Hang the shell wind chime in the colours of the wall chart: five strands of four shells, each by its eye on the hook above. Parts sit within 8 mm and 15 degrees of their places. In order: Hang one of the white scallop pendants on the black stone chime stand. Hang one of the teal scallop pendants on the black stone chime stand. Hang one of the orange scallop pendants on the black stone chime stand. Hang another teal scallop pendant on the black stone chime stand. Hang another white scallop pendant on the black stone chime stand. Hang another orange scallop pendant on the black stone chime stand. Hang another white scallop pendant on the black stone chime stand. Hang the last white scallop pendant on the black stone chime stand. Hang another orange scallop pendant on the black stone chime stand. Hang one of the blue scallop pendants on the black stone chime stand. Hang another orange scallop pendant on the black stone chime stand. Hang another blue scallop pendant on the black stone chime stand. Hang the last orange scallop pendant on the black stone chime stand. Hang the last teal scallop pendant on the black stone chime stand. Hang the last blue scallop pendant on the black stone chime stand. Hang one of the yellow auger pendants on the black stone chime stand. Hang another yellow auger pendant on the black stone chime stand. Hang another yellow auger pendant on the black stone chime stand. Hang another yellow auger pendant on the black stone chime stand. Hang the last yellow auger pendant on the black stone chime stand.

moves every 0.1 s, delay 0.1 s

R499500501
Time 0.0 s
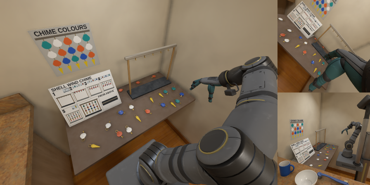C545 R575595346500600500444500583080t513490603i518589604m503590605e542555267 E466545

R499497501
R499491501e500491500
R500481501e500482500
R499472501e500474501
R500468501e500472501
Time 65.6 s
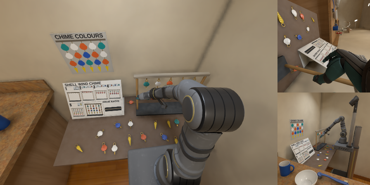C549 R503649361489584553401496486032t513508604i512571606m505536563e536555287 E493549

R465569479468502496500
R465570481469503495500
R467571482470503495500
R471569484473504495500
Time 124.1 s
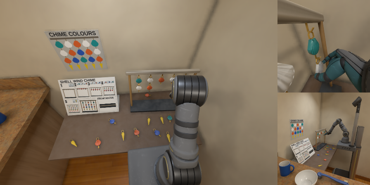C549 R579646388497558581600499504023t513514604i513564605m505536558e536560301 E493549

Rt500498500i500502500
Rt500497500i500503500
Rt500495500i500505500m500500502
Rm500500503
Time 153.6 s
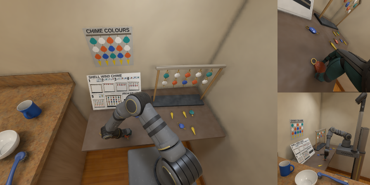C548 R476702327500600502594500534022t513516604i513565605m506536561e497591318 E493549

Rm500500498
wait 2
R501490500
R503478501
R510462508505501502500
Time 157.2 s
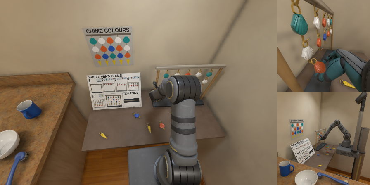C548 R547657395497567574600501503022t513516604i512564605m506536558e532565312 E493549

R500509506
R500510507
R500511509
R500510512501500500500
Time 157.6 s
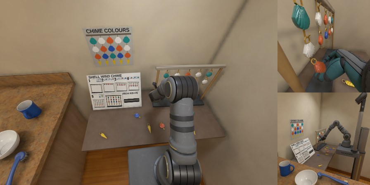C548 R547660397497567574600501503022t513516604i512564605m506536558e532567314 E493549

R500508513
R500506513
R500504512501500500500
R500503510
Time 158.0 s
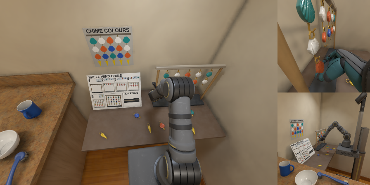C548 R547663401497566575600501503022t513516604i512564605m506536558e531571318 E493549

hold
hold
hold
hold
hold
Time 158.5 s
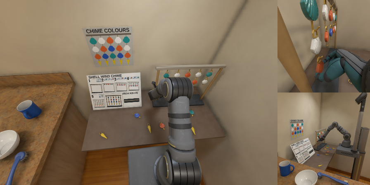C548 R547663403497566575600501503022t513516604i512564605m506536558e531572319 E493549

Rt501503500i501497500
Rt500501500i500499500
Rt500499500i500501500
hold
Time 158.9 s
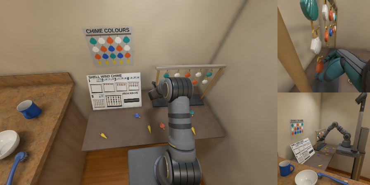C548 R547663403497566575600501503022t513515604i512565605m506536558e531572319 E493549

Rt500498500i500502500
Rt500497500i500503500
Rt500494500i500505500m500500501
Rm500500503
hold
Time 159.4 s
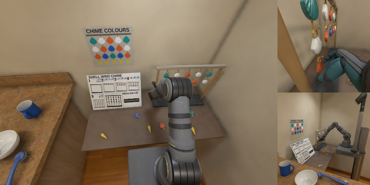C548 R547664403497566575600501503028t513512604i512568605m506536558e531572319 E493549

Rm500500503
R501498499
R501493492
R499488481498498500500
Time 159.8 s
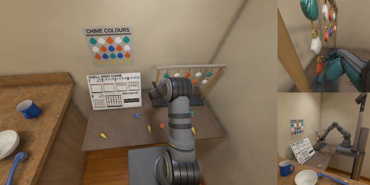C548 R547663403497566575600501503032t513509604i512571605m506536562e531572319 E493549

R492485466495491499500
R482488455490483498500
R468498454485473496500
R457509459481466494500
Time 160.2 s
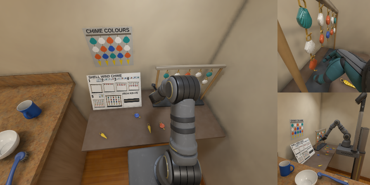C548 R542659390487572568598500519032t513509604i512571605m506536562e531562309 E493549

R448520468479462492500
R444525474478462490500
R442528478478464487500e487504503
R441530480479467484500e481508508
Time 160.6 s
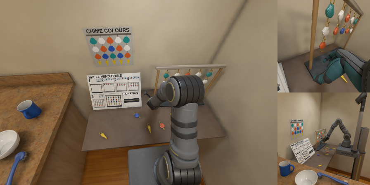C548 R525666380473586543584499554032t513509604i512571605m506536562e530559306 E493549

R441532481480471482500e475514513
R442534481482474481500
R446537482484479480500
R453539484486483481500
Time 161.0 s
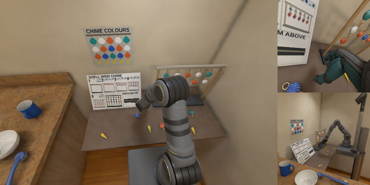C548 R506677373483598514561499579032t513509604i512571605m506536562e522564310 E493549

R465537488489489485500
R477532492493494489500
R489520496496497494500
R496510498
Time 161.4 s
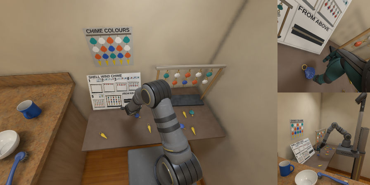C548 R495690368500600501551500586032t513509604i512571605m506536562e512574316 E493549

hold
hold
hold
R501509501
R500518501501500501500
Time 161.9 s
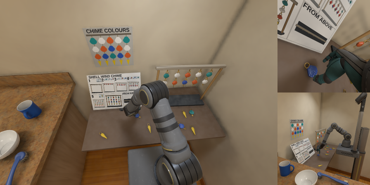C548 R494691368501600500550500587032t513509604i512571605m506536562e511576317 E493549

R500525501
R500525500
R501520500
R501515500
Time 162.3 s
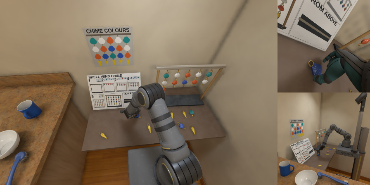C548 R494700368500600500550500587032t513509604i512571605m506536562e508583320 E493549

R501509501
hold
hold
hold
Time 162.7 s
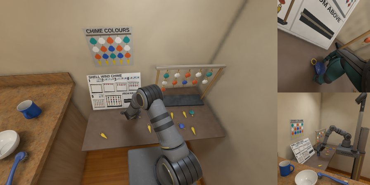C548 R494702368500600500550500587032t513508604i512571605m506536562e508585321 E493549

Rt500506500i501495500
hold
Ri500495500
Rt500504500i500495500
Rt500504500i500495500
Ri500495500
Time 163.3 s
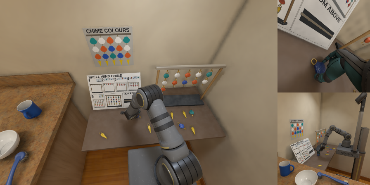C548 R494702368500600500550500587024t513514604i513565605m506536562e508585321 E493549

Rt500501500i500499500
Rt500503500i500497500m500500499
Rm500500498
Rt500505499i500496499m500500497
Ri501495499
hold
Rm500501498
hold
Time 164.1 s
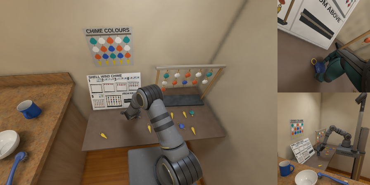C548 R494702368500600500550500587022t513515604i513563605m506536559e508585321 E493549

R500498500
R501490500
R503478500500501501500
R512462502503505504500
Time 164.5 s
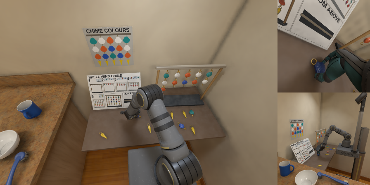C548 R494701368500600500550500587023t513515604i513563605m506537557e508584321 E493549

R523450504505509507500
R539445508509516510500
R551446511511521512500
R561451512513525513500
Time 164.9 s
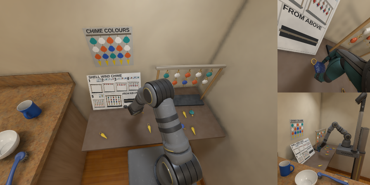C548 R502685370492599508560498580023t513515604i513563605m506537557e514572315 E493549

R565455513514526512500
R568460514515527511500
R569463515516527510500
R570466515516526509500
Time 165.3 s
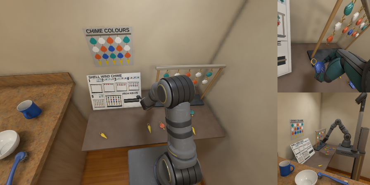C548 R523669375484595528581497558023t513515604i513563605m506537557e524561307 E493549

R571467516517526509500
R571470517518525508500
R570473520519525507500
R565479524518523506500
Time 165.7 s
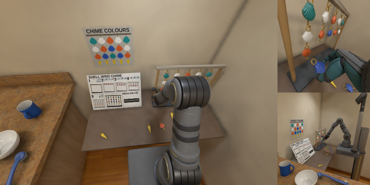C548 R547658381486585551595497530023t513515604i513563605m506537557e531557302 E493549

R557487526517520505500
R542495526513514504500
R529502523509509502500
R515504516505505501500
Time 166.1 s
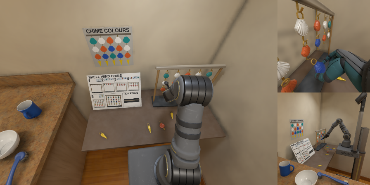C548 R565654390494573568600500509023t513515604i513563605m506537557e535559306 E493549

hold
hold
Rt502505500i500496500
hold
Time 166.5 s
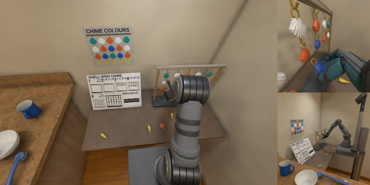C548 R568655393496571570600500505023t513515604i513563605m506537557e536562309 E493549

hold
R499502503
R499504505501500500500
R499506507t499504499i500495499
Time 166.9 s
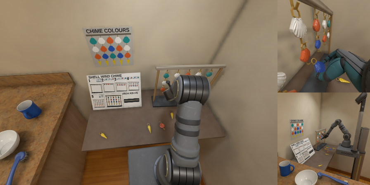C548 R568655394496571570600500506022t514515605i513564606m506537557e536562310 E493549

R499506507
R500506507
R499507507
R499509506
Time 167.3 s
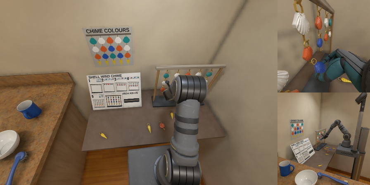C548 R568657396496571571600500506023t513515604i512563605m506537557e536564311 E493549

R499509506
R499511508
R499511511501500500500
R499510513502500501500
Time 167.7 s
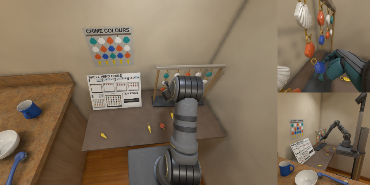C548 R567660398496571571600500506023t513515604i512563605m506537557e536567314 E493549

R499508513
R500505512502500500500
R500503511502500500500
R500502508
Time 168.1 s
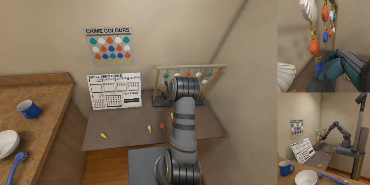C548 R567663402496569572600500506023t513515604i512563605m506537557e537570318 E493549

hold
hold
hold
hold
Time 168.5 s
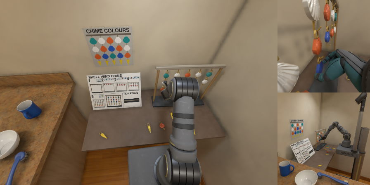C548 R567663404496568573600500505022t513515604i513563605m506537557e537572319 E493549

R500500500t500502500i500498500
Rt500499500i500501500
hold
Rt500498500i500502500
Rt500498500i500502500
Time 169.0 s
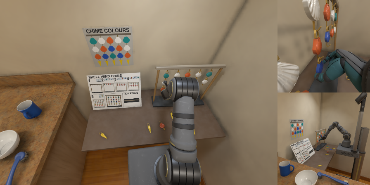C548 R567663404496568573600500506024t513514604i512564605m506537557e537572319 E493549

Rt500497500i500503500
Rt500495500i500505500m500500502
Rm500500503
Ri500503500m500500504
hold
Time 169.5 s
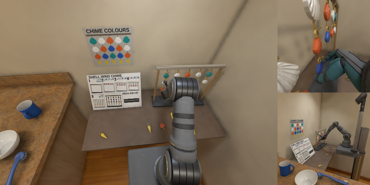C548 R567663404496568573600500506031t513509604i512569605m506537559e537572319 E493549

Rm500500502
hold
R500496495
R500489487499500500500
R497484471495499499500
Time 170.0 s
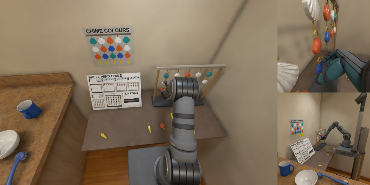C548 R567662402496568573600500505033t513508604i512570605m506537562e537570317 E493549

R492483453488497497500
R485491439481494496500
R478504433474491494500t499500500
R472518433470489493500
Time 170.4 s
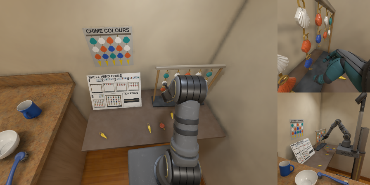C548 R563659387495578563600498510033t513508604i512570605m506537562e535562310 E493549

R468530436467487493500
R466538439466486492500e492498497
R466543442465485492500
R469547446466486492500
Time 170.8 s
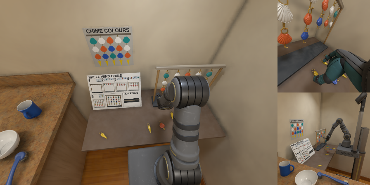C548 R553669365496595530597496526033t512508604i512570605m506537562e531558304 E493549

R472550452469487492500
R479548461475490493500
R486542473482493495500
R493530485489496497500
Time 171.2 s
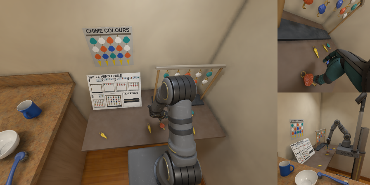C548 R544685349503600497592498540033t512508604i512570605m506537562e528563311 E493549

R497517493
hold
hold
hold
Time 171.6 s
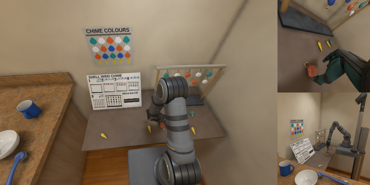C548 R543691346505599490591500542033t512508604i512570605m506537562e526569316 E493549

R501509501
R501518501500500501500
R501525500
R501525499
R500520499
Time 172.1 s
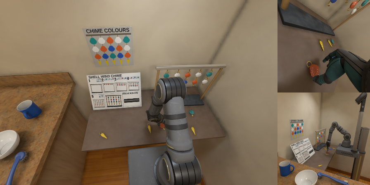C548 R543696346505599490591500542033t512508604i512570605m506537562e525573319 E493549

R500515499
R500509500
hold
hold
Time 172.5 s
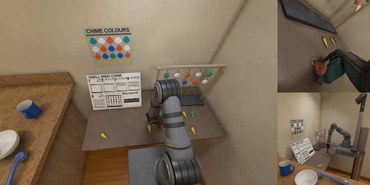C548 R543702345504599490591500542033t512508604i512570605m506537562e524578322 E493549

R501500500
Rt500504500i500497500
Rt500506500i500494500
hold
Rt500505500i500495500
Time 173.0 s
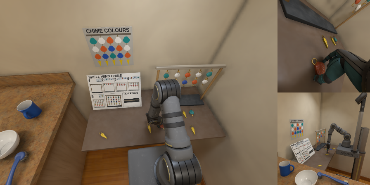C548 R543702345504599490591500542029t512511604i512568605m506537562e524578323 E493549

Rt500504500i500495500
Rt500504500i500495500
Rt500501500i500498500
Rt501503500i501496500m500500499
Rm500500497
Rt500505499i501495499
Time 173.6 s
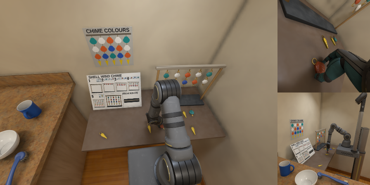C548 R543702345504599490591500542023t513514604i512564605m506537561e524578322 E493549

Rm500500497
hold
Rt500504500
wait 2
R500490501
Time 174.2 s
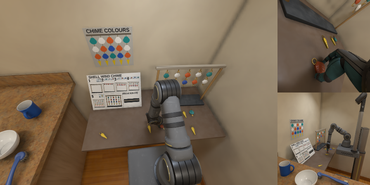C548 R543702345504599490591500542023t512515604i513563605m506537558e524578323 E493549

R502478502501501500500
R512463508507503501500
R524454515513506503500
R540452523519510504500
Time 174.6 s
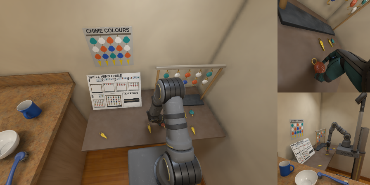C548 R545694347504600494591499541023t512514605i513563605m506537558e525573319 E493549

R551455528522512504500
R559460531524513503500
R563464531525512502500
R565467531525511502500
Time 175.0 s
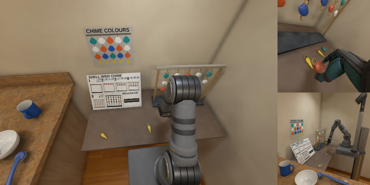C548 R561679357500598519596495527023t512514605i513563605m506537558e532563311 E493549

R566469530524510502500
R567471530524509502500
R568472531523507503500
R568473532522506503500
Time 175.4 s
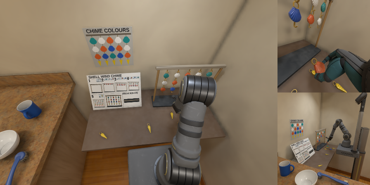C548 R586668369502588548599491513023t512514605i513563605m506537558e543561308 E493549

R569473534521505503500
R568475536520504504500
R567478539519503505500
R561483540516502506500
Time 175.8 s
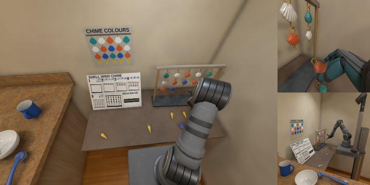C548 R607660380501576565600493506023t512514605i513563605m506537558e552564307 E493549

R553488539513502506500
R539494535509501505500t501505499i500496500m500500499
R525499528
R512502519503500502500
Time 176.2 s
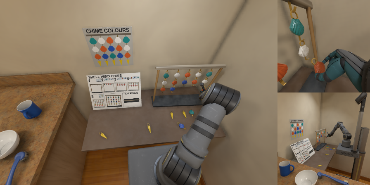C548 R624655392498566575600499504023t513515604i513563605m506537557e564572308 E493549

hold
hold
hold
hold
hold
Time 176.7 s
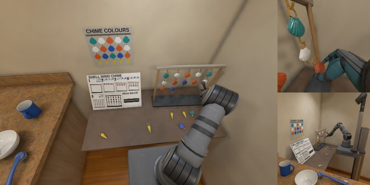C548 R625656396497565576600500504022t513515604i512564605m506537557e566576310 E493549

hold
R499500500
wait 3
R500501503500500499500
R500503506500499497500
R500504508
R499505508
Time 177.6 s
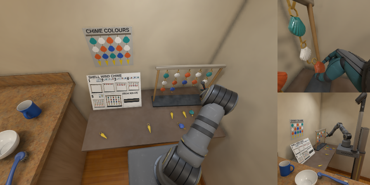C548 R625656397498565576600499504022t513515604i512564605m506537557e566576311 E493549

R499505508
R499506508
R500509507
R500509507
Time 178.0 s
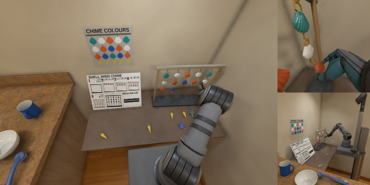C548 R625659400498565576600498505022t513515604i512564605m506537557e566580313 E493549

R499510508501501500500
R499508510502500500500
R499507510503500500500
R500505510503500500500
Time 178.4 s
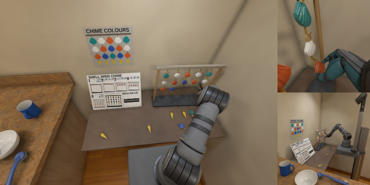C548 R625662402498564577600498504022t513515604i512564605m506537557e566583315 E493549

R500505509503500500500
R499503509503500500500
R499502506
hold
